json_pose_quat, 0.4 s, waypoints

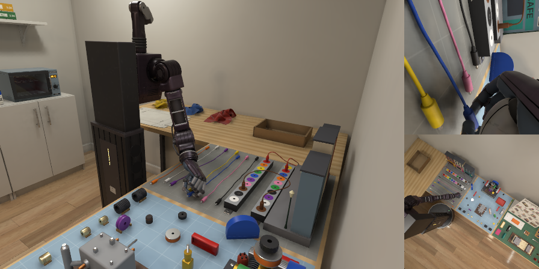R -203 -525 17, -64 -5 -77, 8 -100 0, 2, tips 14 28 90, 15 48 92, 6 37 54, -8 34 49, -18 33 44. Base. Camera -732 -964 490, 75 56 -35, 61 -79 3
{"arm": {"position": [-0.203, -0.525, 0.017], "rotation": [0.014, 0.940, 0.038, -0.339], "gripper": 0.002, "thumb": [0.014, 0.028, 0.090], "index": [0.015, 0.048, 0.092], "middle": [0.006, 0.037, 0.054], "ring": [-0.008, 0.034, 0.049], "little": [-0.018, 0.033, 0.044]}, "base": [0.000, 0.000, 0.000]}

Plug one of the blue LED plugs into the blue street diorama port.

{"arm": {"position": [-0.203, -0.525, 0.019], "gripper": 0.000, "thumb": [0.016, 0.032, 0.089], "index": [0.016, 0.044, 0.090], "middle": [0.006, 0.038, 0.053], "ring": [-0.008, 0.036, 0.048], "little": [-0.018, 0.034, 0.043]}}
